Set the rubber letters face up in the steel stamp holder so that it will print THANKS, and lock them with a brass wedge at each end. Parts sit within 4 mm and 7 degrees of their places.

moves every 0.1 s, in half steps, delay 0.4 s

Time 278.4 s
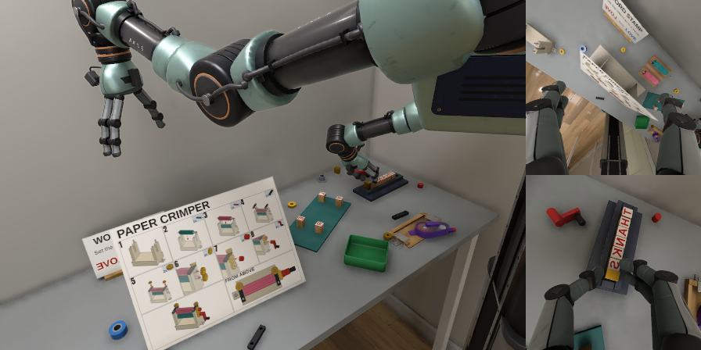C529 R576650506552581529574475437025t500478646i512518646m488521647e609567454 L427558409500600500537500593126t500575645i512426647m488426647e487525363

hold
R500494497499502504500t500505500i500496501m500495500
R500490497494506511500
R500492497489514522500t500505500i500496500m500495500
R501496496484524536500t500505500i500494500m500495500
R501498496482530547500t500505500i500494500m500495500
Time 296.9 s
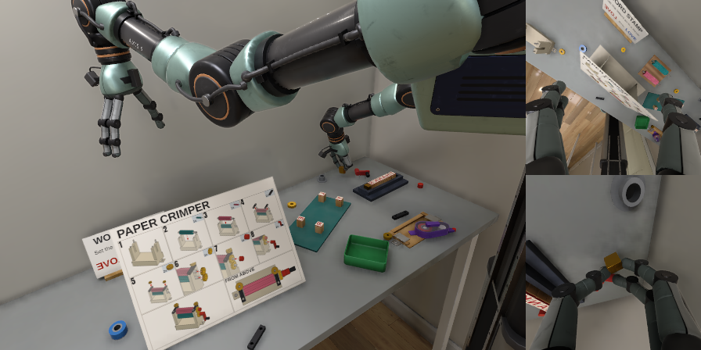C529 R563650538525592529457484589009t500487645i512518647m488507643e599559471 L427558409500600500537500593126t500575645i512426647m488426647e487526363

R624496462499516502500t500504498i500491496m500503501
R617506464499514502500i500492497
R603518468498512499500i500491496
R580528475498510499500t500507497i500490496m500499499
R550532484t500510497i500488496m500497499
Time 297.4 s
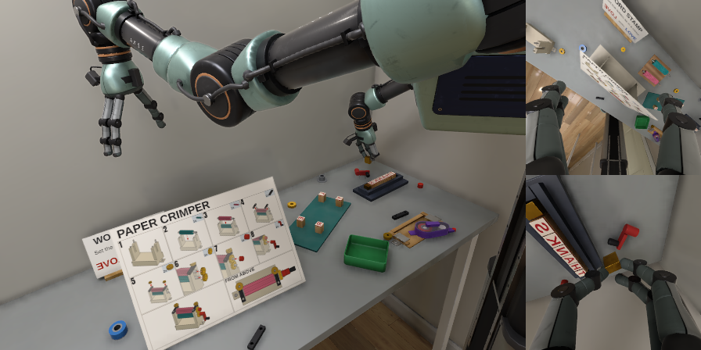C529 R590642530528592527467483593012t500485645i512517647m488510645e625538478 L427558409500600500537500593126t500575645i512426647m488426647e487525363

R523528491500502500500t500511495i500487495m500496498
R505518497t500512495i500486495m500496499
R503510497i500485494
R500502497t500510497
R501500496t500509497i500487495
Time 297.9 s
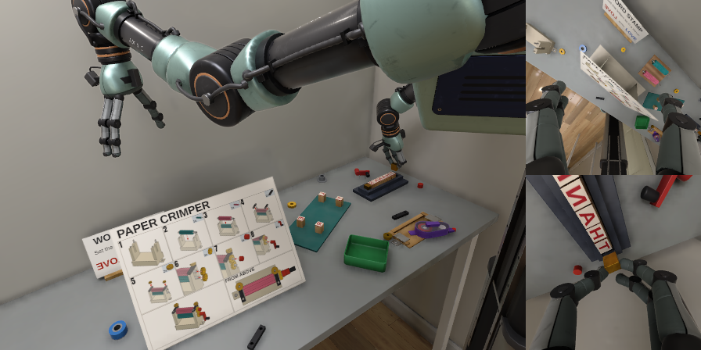C529 R608649525530592524473484595010t500485645i512517647m488509644e631535475 L427558409500600500537500593126t500575645i512426647m488426647e487525363

Rm500501501
R501498498t500508497i500488496m500502501
Rt500506498i500489497
Rt500505498i500490497m500503501
R500496497502502501500t500504499i500490497m500503501
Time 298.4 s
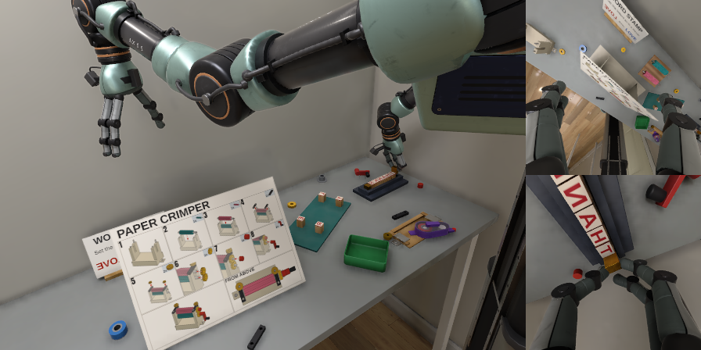C529 R608651525530592524473484595009t500486645i512517647m488507644e630538474 L427558409500600500537500593126t500575645i512426647m488426647e487525363

R501500496506504502500t500503499i500491497m500503501
R504502493509506505500
R502504491507506504500i500492497
R501506493m500502500
R500506497i500492497
R501506498t500505498m500501500
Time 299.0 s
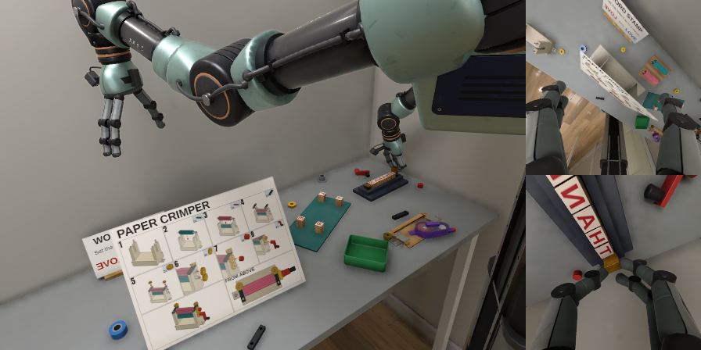C529 R608651525529592526476481595012t500484646i512516647m488511645e631538473 L427558409500600500537500593126t500575645i512426647m488426647e487525363

R500504497t500506498i500491497m500499500
R500502497t500508497i500490496m500497499
Rt500508497i500489496
hold
hold
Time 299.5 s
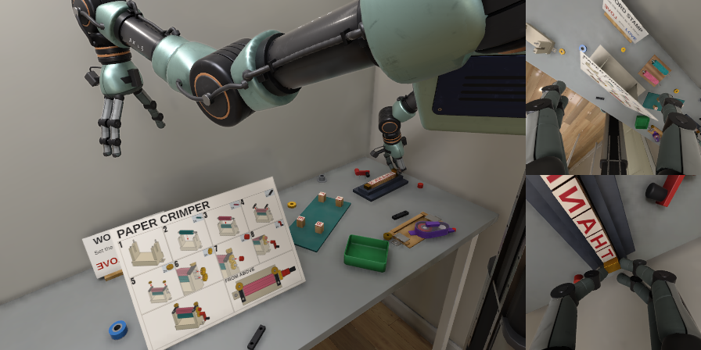C529 R608653524529592527478479595013t500484646i512516647m488512645e630541471 L427558409500600500537500593126t500575645i512426647m488426647e487525363

Rt500505498i500491497
Rt500502499i500497499
R500496497t500499500i500501500m500501500
R501494498t500498500i500502500m500503500
R501486498t500496500i500503500m500504500
R501478498t500496500i500504500m500505501
R503476497t500495500m500507502
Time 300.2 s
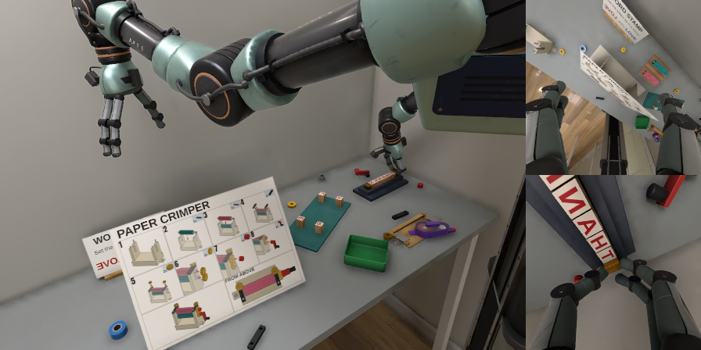C529 R608653524529592527478479595012t500484645i512517647m488510644e630541471 L427558409500600500537500593126t500575645i512426647m488426647e487525363

R503478497t500497500i500501500m500507502
R500484497
Rm500504501
hold
hold
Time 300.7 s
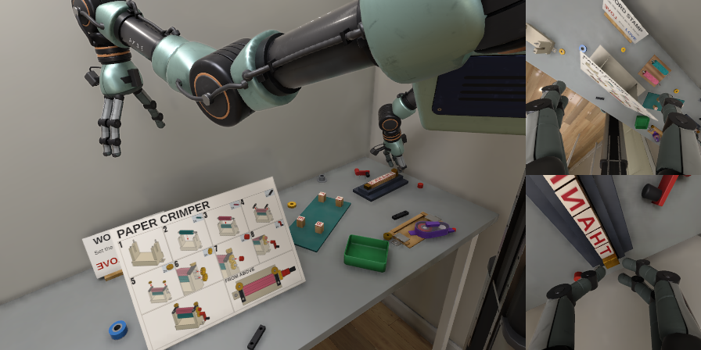C529 R608650524529592527478479595023t500479646i512521647m488516645e632536474 L427558409500600500537500593126t500575645i512426647m488426647e487525363

R501494498497498503500t500505500i500494499m500495500
R503492500495494506500m500495500
R504494501490484510500t500505500i500494500m500495500
R506498502483476514500t500505500i500495500m500495500
R506500502478472518500t500505500i500495500m500495500
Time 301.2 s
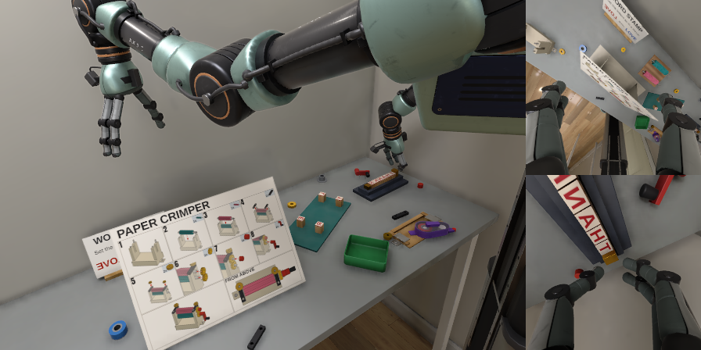C529 R608648524528592526477480595024t500479646i512520647m488520647e632534475 L427558409500600500537500593126t500575645i512426647m488426647e487525363

R506500505476472519500t500505500i500495500m500495500
R505500507476470519500t500505500i500495500m500495500
R506502505475470518500t500505500i500495500m500495500
R502502501479476514500t500505500i500495500m500495500
R500502497485484509500t500505500i500495500m500495500
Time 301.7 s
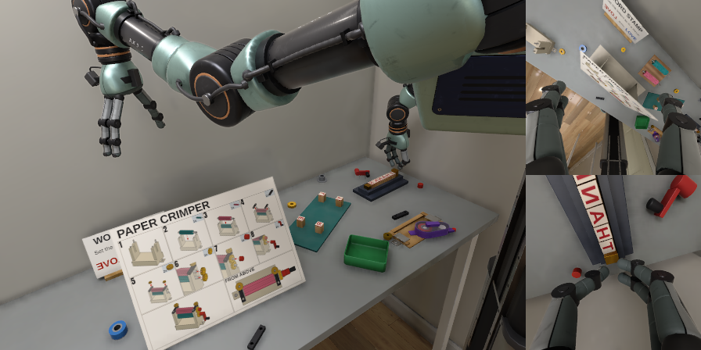C529 R609649525512598515461491592008t500487646i512512647m488512647e632527479 L427558409500600500537500593126t500575645i512426647m488426647e487525363

R500500497491490505500t500504499i500497499m500497499
Rt500512494i500490496m500490496
Rt500520489i500484492m500484492
Rt500521487i500482491m500483491
Rt500514492i500489494m500489494
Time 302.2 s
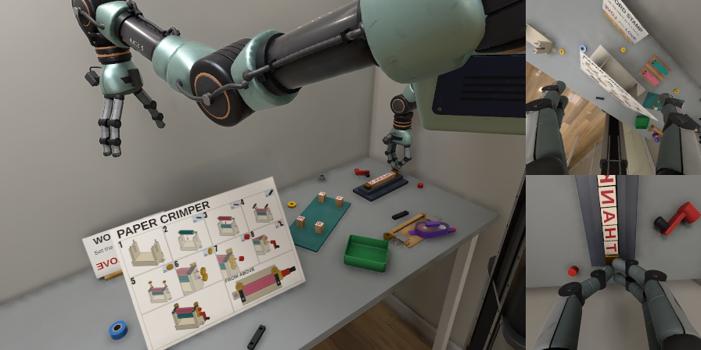C529 R609650526500600500445500584000t500494645i512506647m488506647e630530479 L427558409500600500537500593126t500575645i512426647m488426647e487525363

Rt500507496i500494497m500494497
Rt500499500i500499500m500499500
R500500497t500498501i500501501m500501501
R501504496t500499500i500501500
R501508496
R503508497
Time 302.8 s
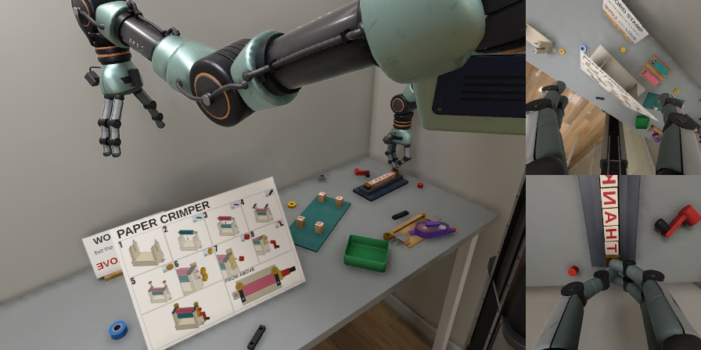C529 R609650526500600500445500583000t500497644i512503646m488503645e630530479 L427558409500600500537500593126t500575645i512426647m488426647e487525363

R501510498t500505498i500497499m500496498
R501512498t500514492i500489495m500489494
R500512497t500523486i500482491m500482490
Ri500482491m500482490
hold
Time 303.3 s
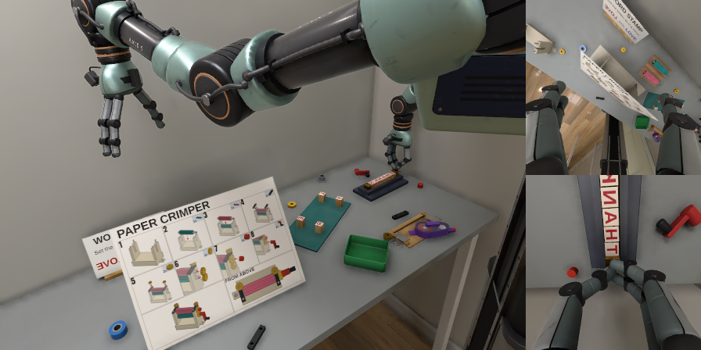C529 R609651526500600500445500583000t500496644i512503645m488504646e629533478 L427558408500600500537500593126t500575645i512426647m488426647e487525363

Ri500484492
hold
R504508495
R504516495
R502520494
R502520494
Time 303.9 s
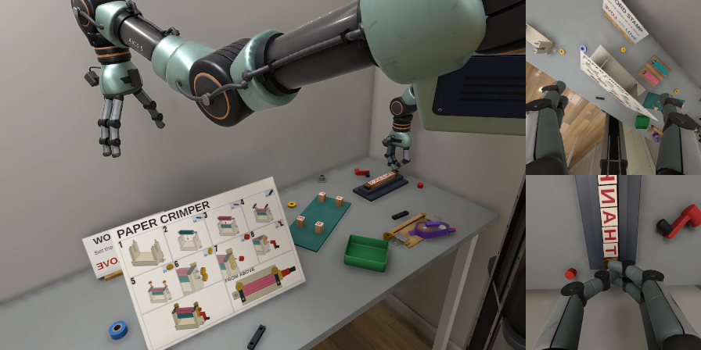C529 R608652526500600500445500583000t500500642i512501644m488501645e629534477 L427558409500600500537500593126t500575645i512426647m488426647e487525363

R504520495
R504520495
R505520494
hold
hold
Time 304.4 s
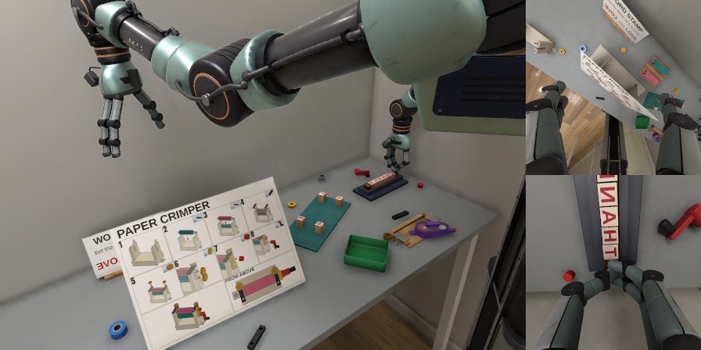C529 R608654526499600500445500583000t500500642i512500644m488501645e628537476 L427558408500600500537500593126t500575645i512426647m488426647e487525363

hold
R503508497
R503498497
R501482498
R501470498
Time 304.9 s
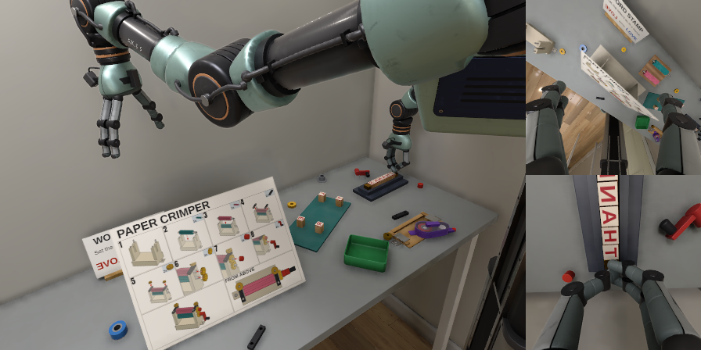C529 R608655526499600500445500583000t500500641i512500643m488501645e627538476 L427558408500600500537500593126t500575645i512426647m488426647e487525363

R501472496
hold
hold
hold
hold
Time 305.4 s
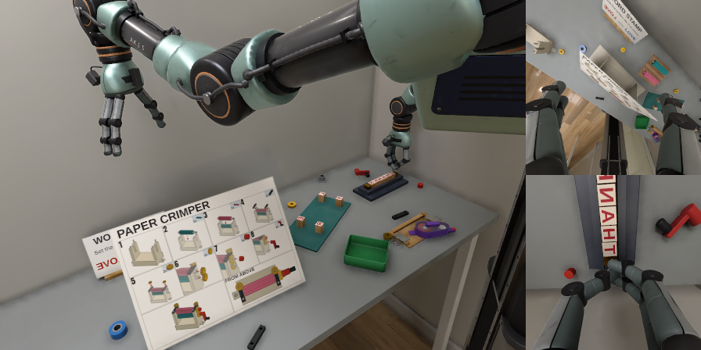C529 R609651526500600500445500583000t500500642i512500644m488501645e630531479 L427558409500600500537500593126t500575645i512426647m488426647e487525363

Rt500517490i500486492m500486492
R501498498t500511494i500491496m500491496
Rt500505497i500496498m500496498
R503498497t500499500i500501500m500501500
Rt500496501i500503501m500503501
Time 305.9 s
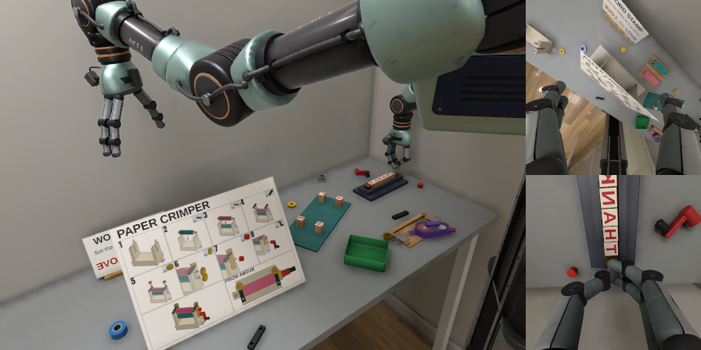C529 R608650526500600500445500583000t500500642i512500644m488501645e630531479 L427558409500600500537500593126t500575645i512426647m488426647e487525363

hold
Ri500502501
R498492499500498500500t500495501i500505501m500505501
R496482499t500481503i500518503m500517503
R483472499497494503500t500473503i500531503m500530502
R463464498495486509500t500470501i500532501m500531500
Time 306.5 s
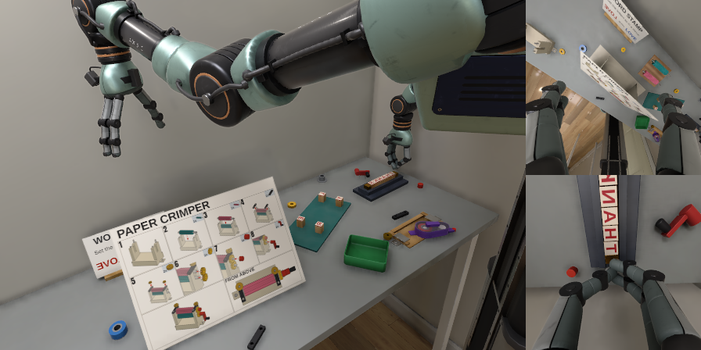C529 R609651526500600500445500583000t500497643i512503645m488504646e630531479 L427558409500600500537500593126t500575645i512426647m488426647e487525363

R441462490490476515500t500477499
R422464478485468519500t500487499i500511498
R414468460478460521500
R413470445474454523500t500499500
R424472432474454520500m500500499
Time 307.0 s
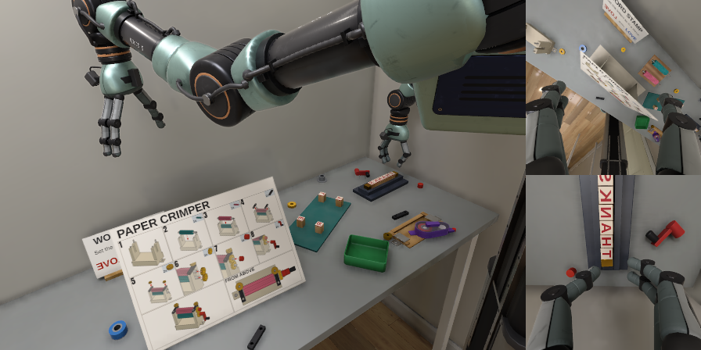C529 R601644526494600496437500578053t500465646i512535648m488535648e628524483 L427558409500600500537500593126t500575645i512426647m488426647e487525363

R440476428476460517500m500499500
R459480433480470512500t500501500i500499500m500499500
R476486444485480509500
R489490457491486505500
R497492472495492503500
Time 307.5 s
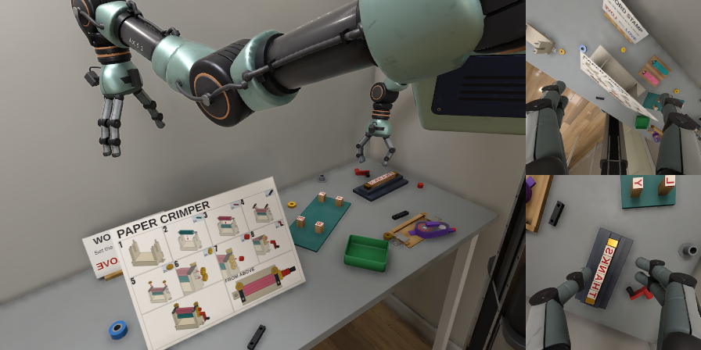C529 R580637511484594470412500548062t500460645i512539647m488539647e625525485 L427558409500600500537500593126t500575645i512426647m488426647e487525363

R501494486
R502496491
R502498494498500499500
hold
R501498498500500500500
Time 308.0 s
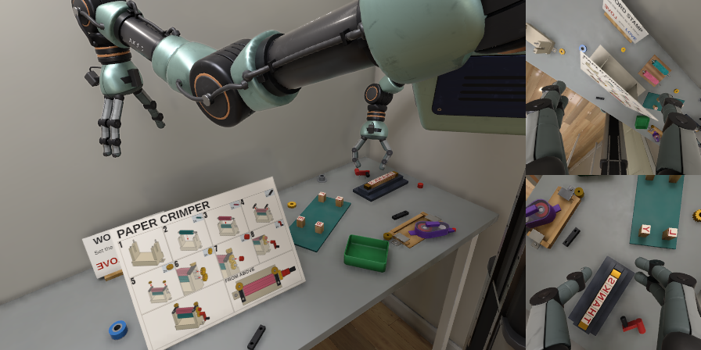C529 R577635502484591461407500538061t500461645i512538647m488538647e625525485 L427558409500600500537500593126t500575645i512426647m488426647e487525363

R503496497
hold
hold
hold
hold
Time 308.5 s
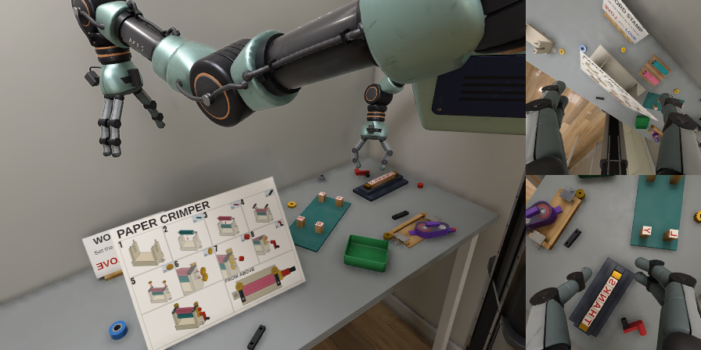C529 R577635502484590461407500538061t500461645i512538647m488538647e625525485 L427558409500600500537500593126t500575645i512426647m488426647e487525363

hold
hold
hold
hold
hold
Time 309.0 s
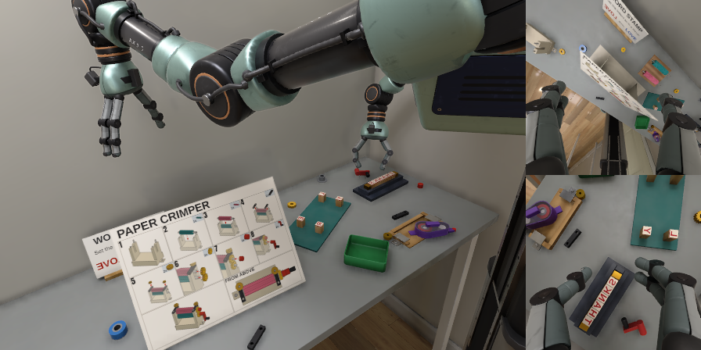C529 R577635502484590461407500538061t500461645i512538647m488538647e625525485 L427558409500600500537500593126t500575645i512426647m488426647e487525363

hold
hold
hold
hold
hold
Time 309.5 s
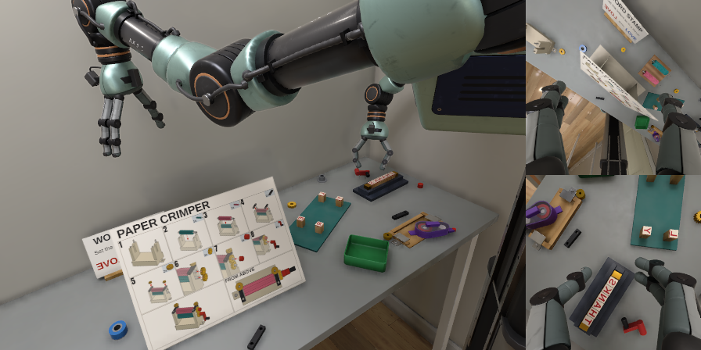C529 R577635502484590461407500538061t500461645i512538647m488538647e625525485 L427558409500600500537500593126t500575645i512426647m488426647e487525363

done
